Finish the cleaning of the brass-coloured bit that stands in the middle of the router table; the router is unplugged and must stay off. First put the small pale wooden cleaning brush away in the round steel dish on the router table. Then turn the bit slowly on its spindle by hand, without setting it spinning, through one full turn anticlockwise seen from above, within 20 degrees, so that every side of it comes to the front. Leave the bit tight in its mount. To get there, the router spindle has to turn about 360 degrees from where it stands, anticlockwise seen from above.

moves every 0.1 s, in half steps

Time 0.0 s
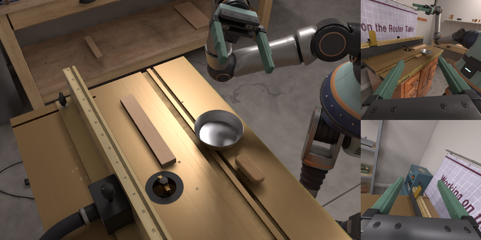C547 R528601374506507400405468492080e528665453 L650647330412507546544477587080e734677356

hold
R500506504504500500500
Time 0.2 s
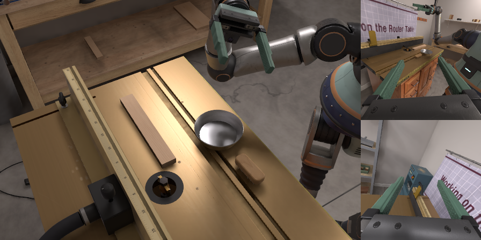C547 R528601374506508400405469492080e528665453 L650647330412507546544477587080e734677356

R503514512512498499500
R503524520522496501500
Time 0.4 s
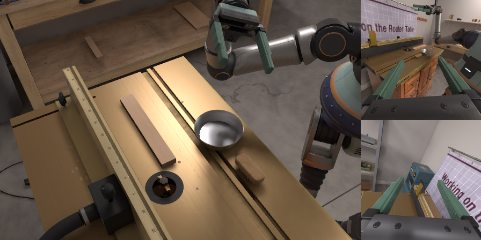C547 R529603376507513401405469489080e528664453 L650647330412507546544477587080e734677356

R504534526532496500500
R504540528538496500500
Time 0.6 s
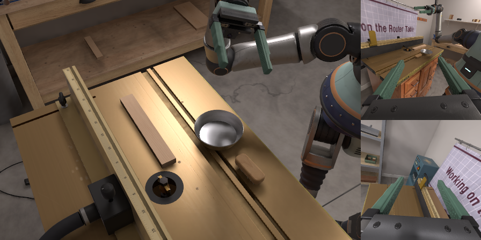C547 R529607379508526404406471484080e527661455 L650647330412507546544477587080e734677356

R506540530538496500500
R506538530538496500500
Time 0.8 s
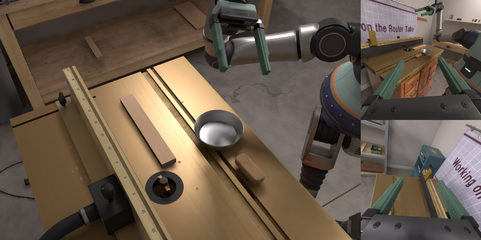C547 R530611382510539408406474479080e526656457 L650647330412507546544477587080e734677356

R504538530538496502500
R504540530538496502500
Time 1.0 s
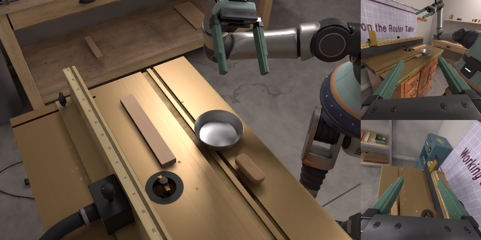C547 R530615385511552415406476474080e525652459 L650647330412507546544477587080e734677356

R504542530538496502500
R504542528538496502500
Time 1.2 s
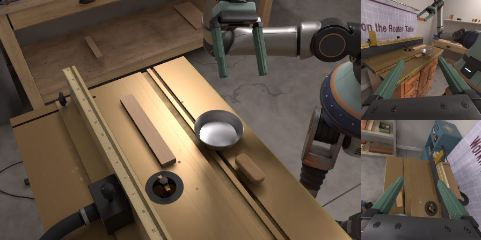C547 R530618387512560421407479470080e525648461 L650647330412507546544477587080e734677356

R504544530538496502500
R504540528532496502500
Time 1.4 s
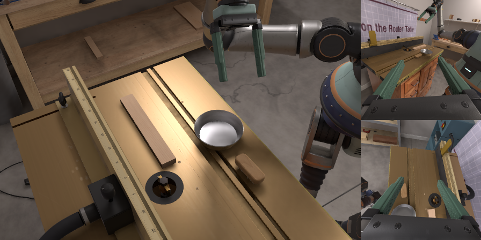C547 R531624391513573433408484465080e525645462 L650647330412507546544477587080e734677356

R501534522526496502500
R501528518520498503500
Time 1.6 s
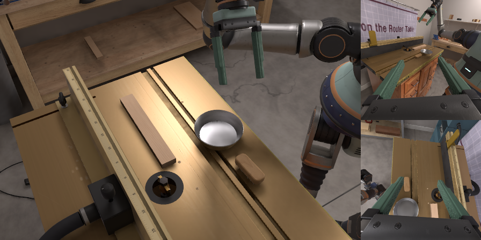C547 R531627394513579440408486463080e525644462 L650647330412507546544477587080e734677356

R501526516518498503500e503490512
R503530514516496501500e503492520 Le500502502
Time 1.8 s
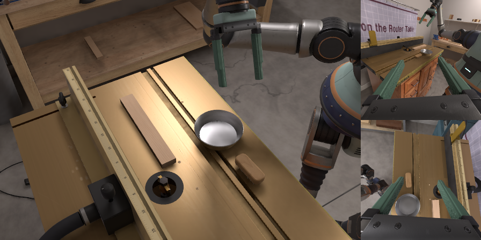C547 R531629395512581443408487462080e525643463 L650647330412507546544477587080e734677356

R503536514516496501500e505496522
R503536516514496501500e505502520
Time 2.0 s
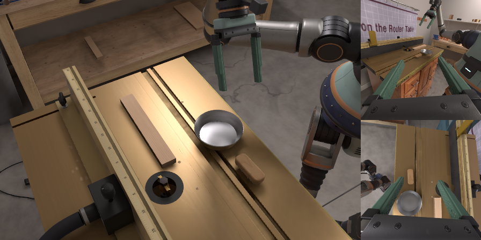C547 R532634397513585450409490459080e526642465 L650647330412507546544477587080e734677356

R501538516514496501500e505504520
R501540514514496501500e505506518
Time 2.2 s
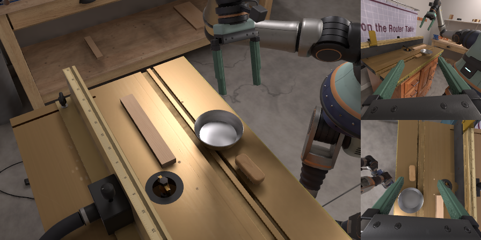C547 R532637398513587453410491458080e526643467 L650647330412507546544477587080e734677356

R503560512508496498500e512528529
R505588510500494494500
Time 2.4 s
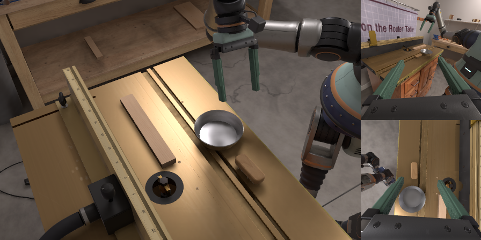C547 R532645400515589456411494456080e527645470 L650647330412507546544477587080e734677356

R506602502489492489500
R509602491479490483500
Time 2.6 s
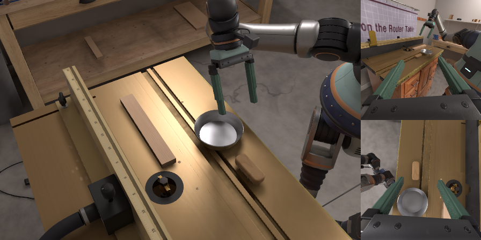C547 R533657400521585452412495453080e531654475 L650647330412507546544477587080e734677356

R515600481473490480500
R518596475473490478500
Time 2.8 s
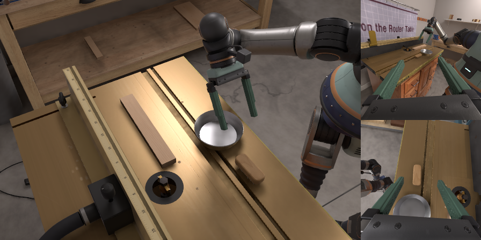C547 R535668398529578445413497450080e537664481 L650647331412507546544477587080e734677356

R520582471477492481500
R520572471483494485500
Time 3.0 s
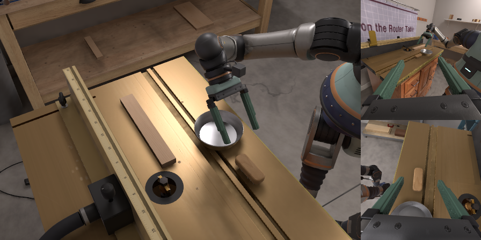C547 R537676394536571440415499448080e542671483 L650647330412507546544477587080e734677356

R516556475489498491500
R511542481
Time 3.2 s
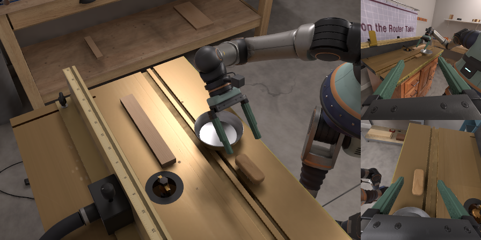C547 R539682392539568437415500447080e545675484 L650647330412507546544477587080e734677356

R507524490
R504510496
